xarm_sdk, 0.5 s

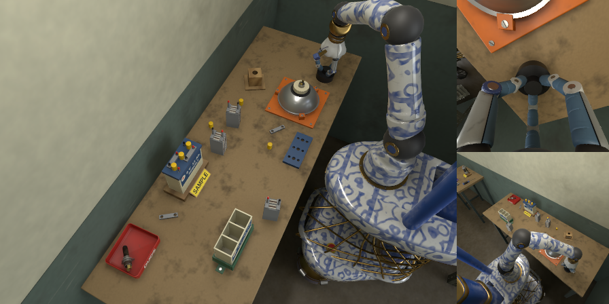R 370 -318 44, 0 -1 -100, 56 -83 1, 26, tips 0 -20 147, 19 11 147, -18 11 148. Base. Camera 253 745 1043, 25 -47 -85, -90 -44 -2
arm.set_servo_cartesian([369.5, -317.7, 44.2, 179.6, 0.0, 33.8])
arm.set_gripper_position(156)
arm.move_thumb(0.0, -20.3, 147.1)
arm.move_index(18.7, 10.6, 147.3)
arm.move_middle(-18.4, 10.7, 147.6)
base.move(0.0, 0.0, 0.0)

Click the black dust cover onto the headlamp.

arm.set_servo_cartesian([369.6, -317.8, 54.1, 179.6, 0.0, 34.3])
arm.set_gripper_position(51)
arm.move_thumb(0.0, -5.7, 138.8)
arm.move_index(-0.2, -0.2, 134.9)
arm.move_middle(1.2, -0.2, 134.9)
base.move(0.1, -0.1, 0.0)
